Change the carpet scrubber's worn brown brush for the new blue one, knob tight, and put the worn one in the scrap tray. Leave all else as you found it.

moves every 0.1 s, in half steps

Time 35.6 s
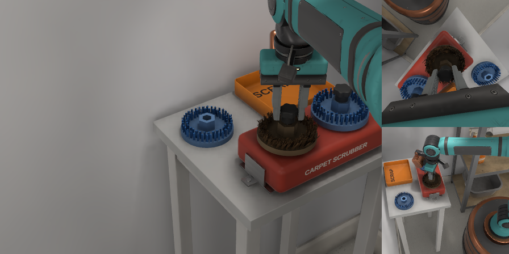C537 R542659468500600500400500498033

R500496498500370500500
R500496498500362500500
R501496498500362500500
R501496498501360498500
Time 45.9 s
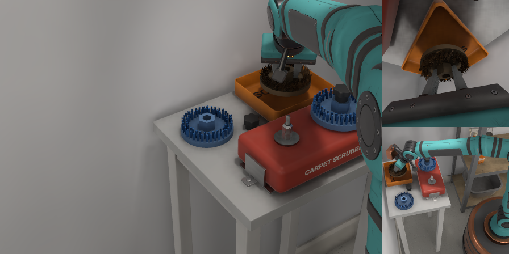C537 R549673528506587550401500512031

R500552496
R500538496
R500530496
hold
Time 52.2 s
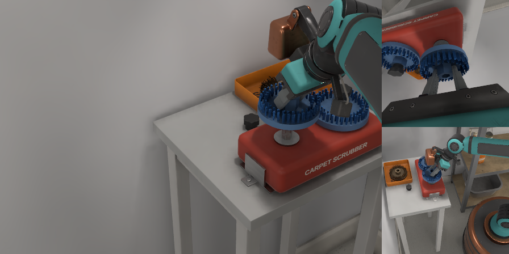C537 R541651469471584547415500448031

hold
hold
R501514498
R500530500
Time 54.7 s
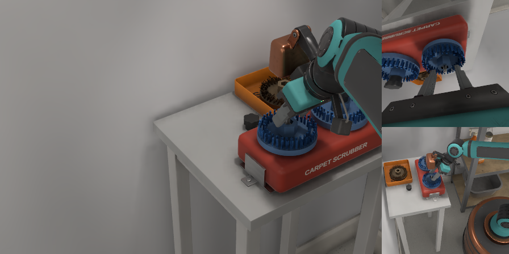C537 R542658468472584546415500448044

R494456510495482497500
R484472526491462492500
R473484545485440486500
R467492555483424483500
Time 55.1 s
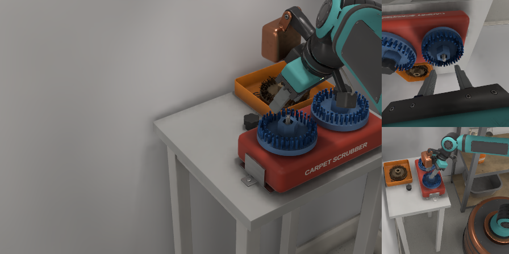C537 R540654472468587538425501434044

R466496563482414479500
R466500566484410477500
R467500568488410472500
R468502567492410472500
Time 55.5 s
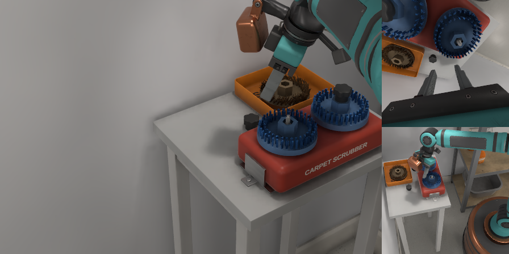C537 R534654484469595510471501404044

R471508566496410472500
R474518564498410472500
R478536560501410470500
R480556553505412470500
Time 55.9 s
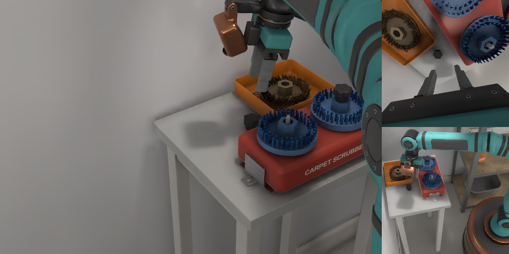C537 R530657493481598497516500401044

R487580540510418473500
R492598527511426478500
R498600514512440483500
R501588507510454487500
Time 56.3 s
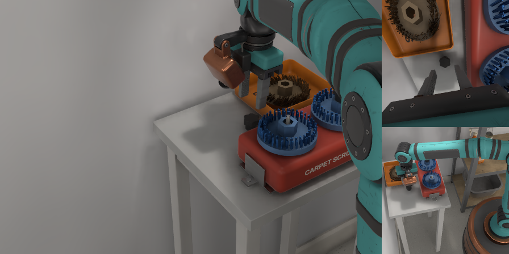C537 R528674500497600498560500420044

R502558501506472492500
hold
hold
hold
hold
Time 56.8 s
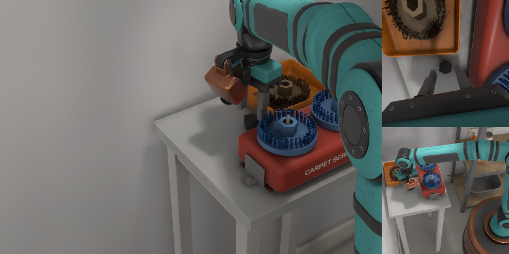C537 R528679500500600500567500426044

R499514499500502500500
R499532499
R500544497500504500500
R500544497
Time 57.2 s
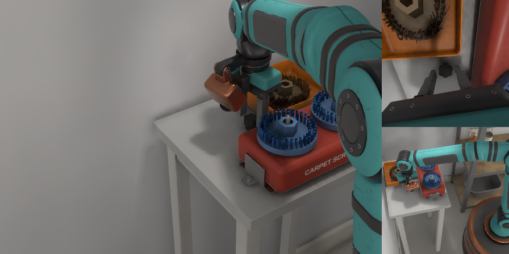C537 R528684500500600500566500425044

R500530497
hold
hold
hold
hold
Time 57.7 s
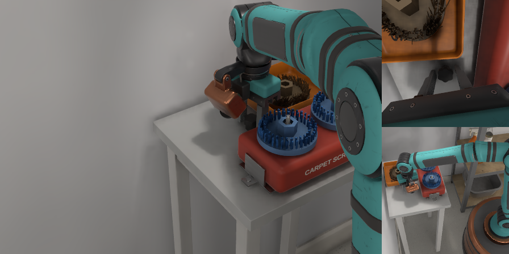C537 R528687500500600500565500424044

R500498497500500500479
hold
hold
hold
R500478497
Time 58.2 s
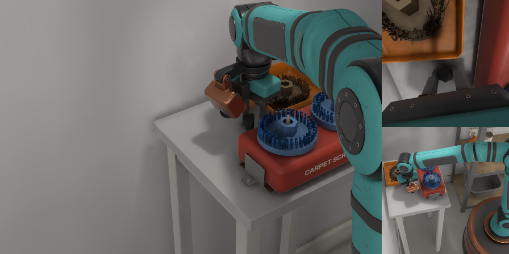C537 R528687500500600500565500424033

R500446497
R500406497
R500378497
R505366488502492501500
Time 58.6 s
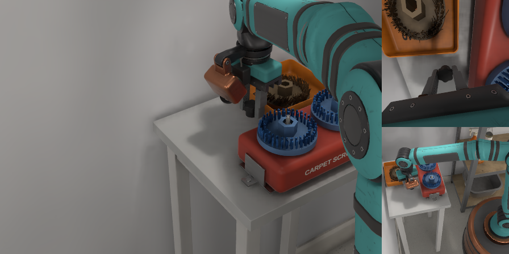C537 R528676500500600500565500424033

R512366471500480500500
R523384443500460500500
R535414412500440500500
R546446386500422500500
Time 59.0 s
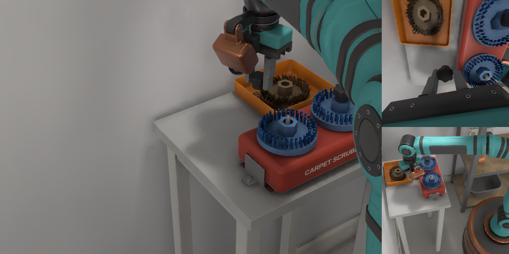C537 R531657493500600500578500437033

R552474373502412499500
R551494378501414497500
R545508396499426498500
R531512425499446498500
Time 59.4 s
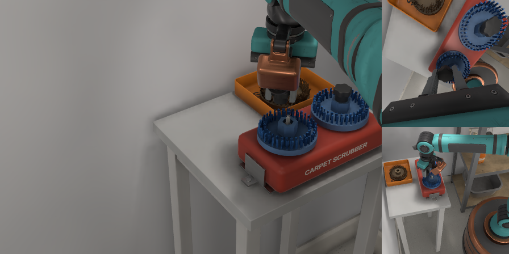C537 R540654473500600501598500480033

R518510458
R508504481500488500500
R502500494
hold
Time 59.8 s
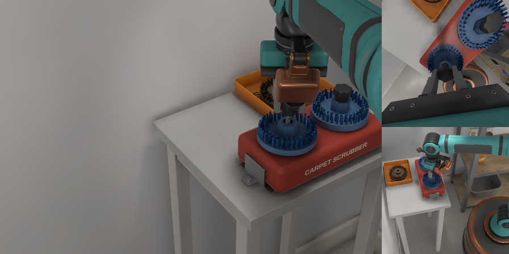C537 R542656468500600500600500493033

hold
R500506498
R500514498
R500520498
R500520498
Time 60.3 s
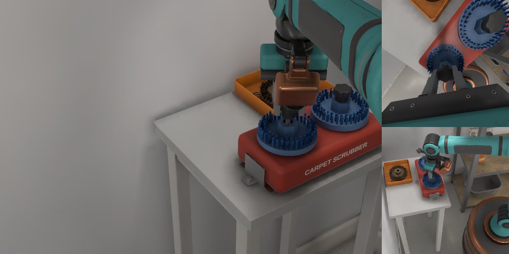C537 R542658468500600500600500493033

hold
R500506498
hold
hold
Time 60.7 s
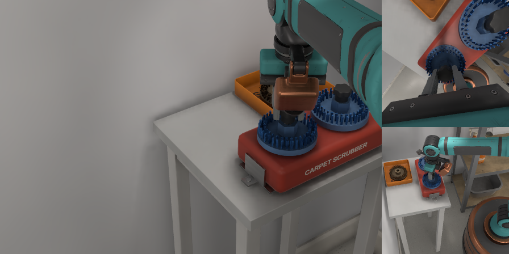C537 R542660468500600500600500493033

hold
R502498498500542500500
R502498498500586500500
R502498498500622500500
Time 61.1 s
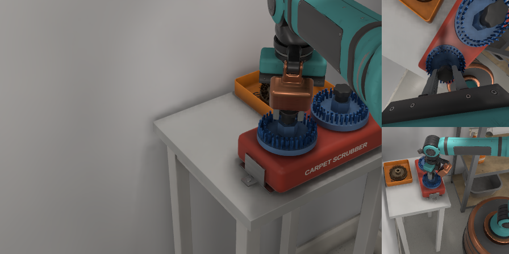C537 R542660468500600500597500476033

R501498498500634500500
R501498497500638500500
R500498497500640500500
R501498499499640501500
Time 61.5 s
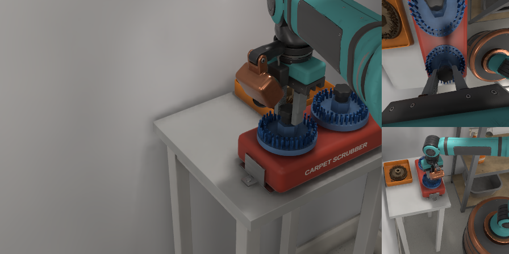C537 R542660468500600500553500415033

R501498498499640502500
R501498498499638502500
R500498498500638502500
R500498498500638502500
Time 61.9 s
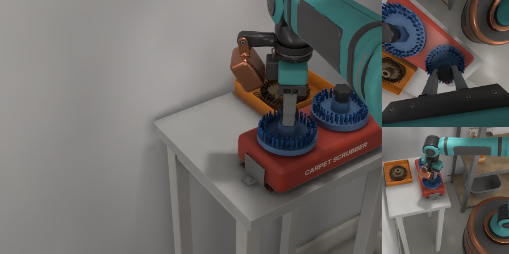C537 R542660468500600500477500403033

R501498498500638502500
R501498497501638502500
R500498497501638502500
R501498499501638501500
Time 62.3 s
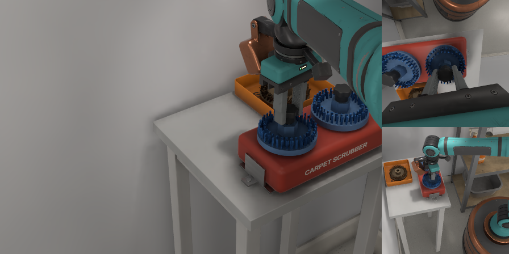C537 R542660468500600500415500447033

R501498498500638500500
R501498498499638502500
R500498498500638502500
R500498498500638502500
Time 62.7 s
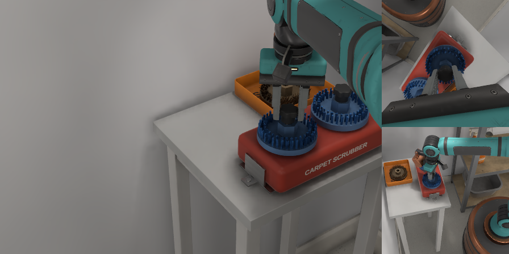C537 R542660468500600500401500513033

R501498498500638502500
R501498497501638502500
R500498497501638502500
R501498499500638500500
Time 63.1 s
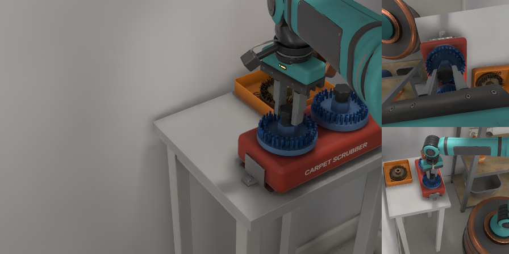C537 R542660468500600500447500585033

R501498498500638500500
R501498498500638500500
R500498498500638500500
R502498498500638500500
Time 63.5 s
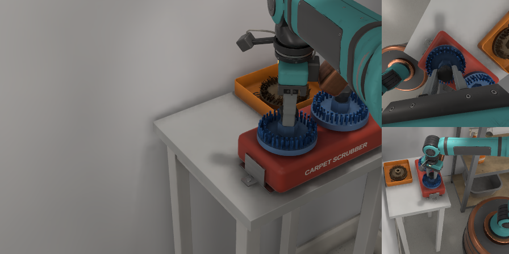C537 R542660468500600500523500597033

R501498498500638500500
R501498497500638500500
R500498497500630500500
R501498499500594500500
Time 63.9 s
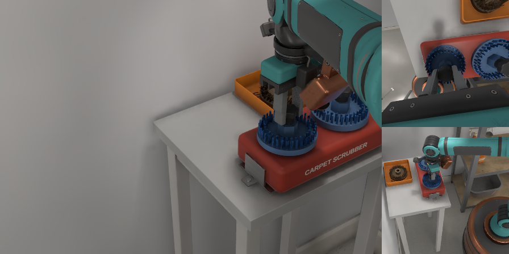C537 R542660468500600500584500554033

R501498498500552500500
hold
hold
hold
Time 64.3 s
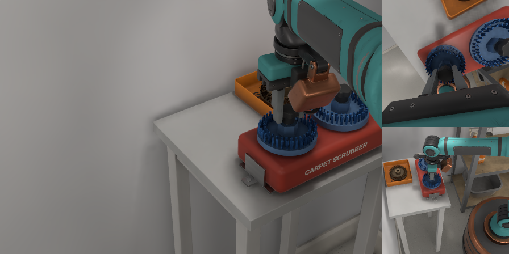C537 R542660468500600500594500533033

hold
R501498498500476500510
R501498498500450500500
R501498498500414500500
R501498498500388500500
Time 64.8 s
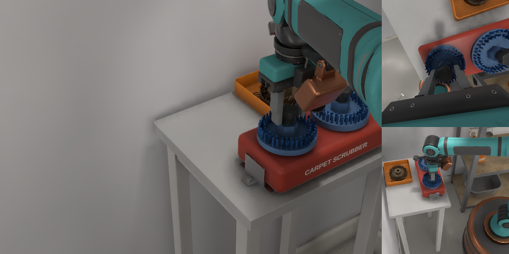C537 R542660468500600500588500548043

R499498497500370500500
R500498497500364500500
R500496497502362499500
R499496498502362499500
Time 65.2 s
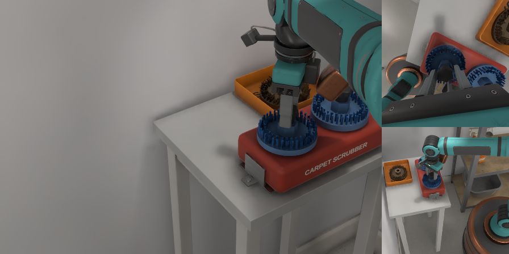C537 R542660468500600499526501597043

R499496498502360499500
R500498498500360500500
R501498496500360500500
R501498496500362500500
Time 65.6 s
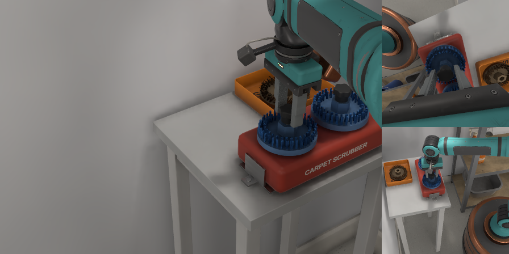C537 R542660468500600500449500586043

R499498497502362501500
R500498497501362501500
R499498498501362502500
R501496497500362500500
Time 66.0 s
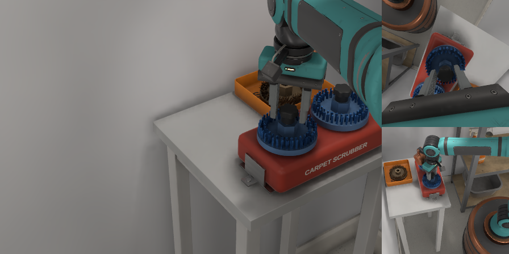C537 R542660468500600500403500525043

R500496498500360500500
R500496498502360500500
R500498498502360500500
R501498498502362501500
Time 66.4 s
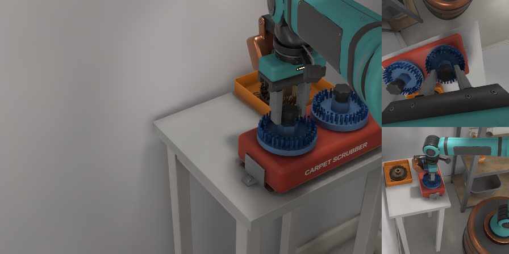C537 R542660468500600500414500448043

R499498497500362500500
R500498497500362500500
R500498497500360500500
R501498497500360500500
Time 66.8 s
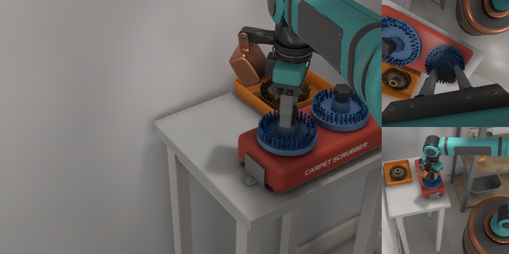C537 R542660468500600500476500403043

R500496498500360500500
R500496498500362500500
R500496498500362500500
R501498498500362500500
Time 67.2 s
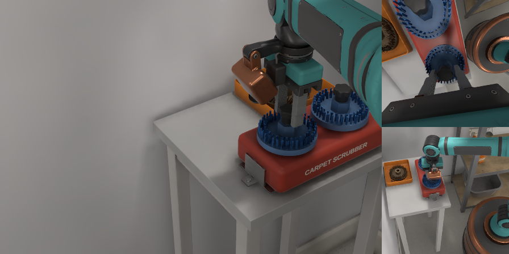C537 R542660468500600500553500415043

R499498497501362498500
R500498497501368499500
R500498497502404499500
hold
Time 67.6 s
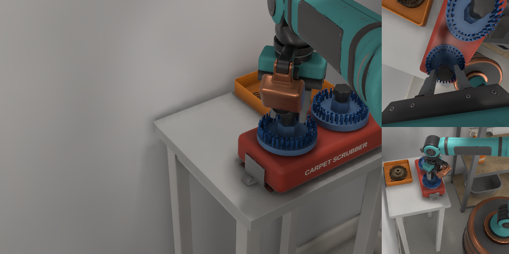C537 R542660468500600500594500466043

R499498498500482500500
hold
hold
R500498498500500500500
hold
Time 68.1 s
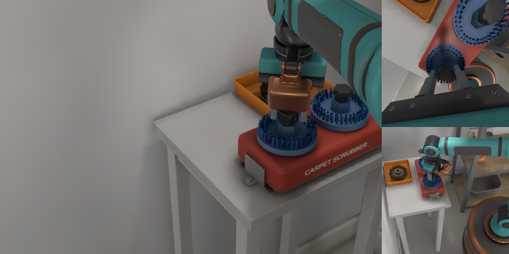C537 R542660468500600500598500480043

R500498498500512500481
R500498498500534500500
R500496498500568500500
R499498498500600500500
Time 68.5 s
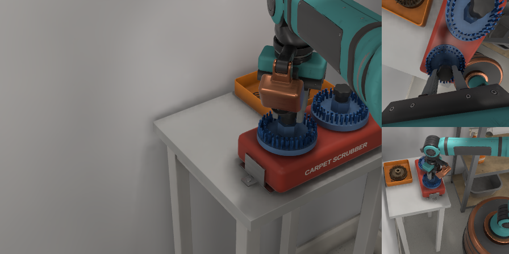C537 R542660468500600500591500459033

R501498497500622500500
R501498497500634500500
R500498497500638500500
R503498497500638500500
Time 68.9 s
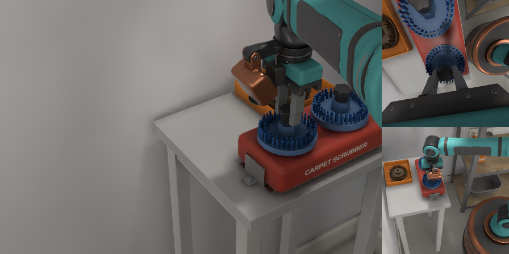C537 R542660468500600500539500408033

R502498496499638502500
R501498496499638502500
R502498496500640502500
R502498496500640500500
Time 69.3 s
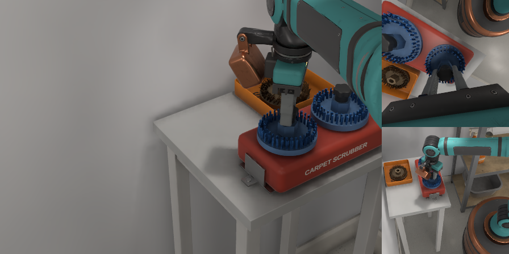C537 R542660468500600500462500408033

R501498496500640500500
R502498495500640500500
R501498494498640501500
R502498494499638502500
